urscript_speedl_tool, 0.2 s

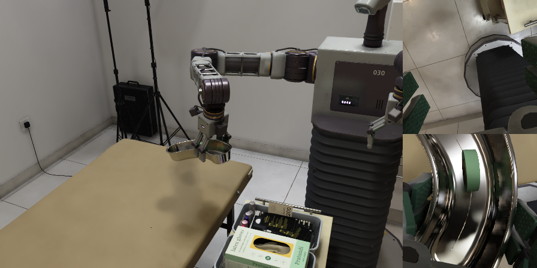R 4 625 1093, -8 97 24, 78 -9 62, 85. L 497 533 895, 0 100 0, -90 0 44, 112. Camera 1596, -2 46 89, 100 4 0

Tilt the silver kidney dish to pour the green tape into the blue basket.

speedl(in_tool([-0.212, 0.051, -0.096, -0.10, -0.19, -0.04]), a=5) # right
rq_move(83) # right
speedl(in_tool([-0.011, -0.046, 0.001, 0.00, 0.00, 0.00]), a=5) # left
rq_move(0) # left
